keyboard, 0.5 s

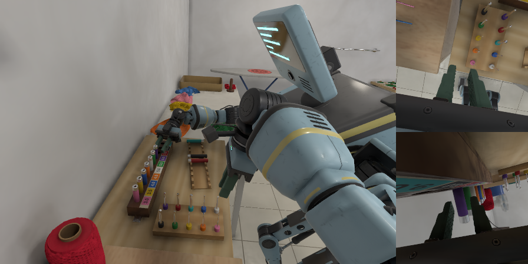R -149 496 804, -32 36 -88, 94 -1 -34, 27. L 76 342 391, -26 97 1, 7 1 100, 21. Base. Camera 567, 2 45 89, 100 -4 0

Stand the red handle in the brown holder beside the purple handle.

R> d56 r8 w7 i18 e16 l24
